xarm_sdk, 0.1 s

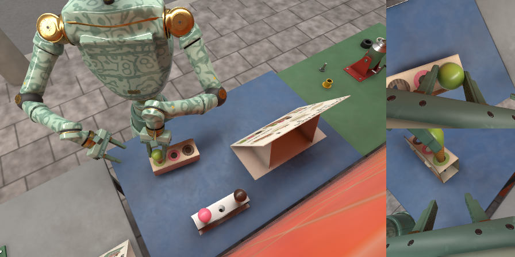R 451 -34 113, 12 66 -74, 98 -18 0, 55. L 470 123 128, 37 -8 -93, -19 -98 1, 47. Base. Camera 857 287 980, -51 -2 -86, 3 100 -3
right.set_servo_cartesian([450.9, -34.2, 112.9, -179.8, -42.5, 79.3])
right.set_gripper_position(423)
left.set_servo_cartesian([469.8, 122.9, 127.9, 179.2, -22.2, -10.7])
left.set_gripper_position(364)
base.move(0.0, 0.0, 0.0)

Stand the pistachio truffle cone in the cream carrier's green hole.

right.set_servo_cartesian([450.8, -34.1, 112.9, -179.8, -42.5, 79.3])
left.set_servo_cartesian([469.1, 122.1, 125.4, 179.2, -22.2, -10.7])
left.set_gripper_position(358)
base.move(0.0, 0.1, 0.0)
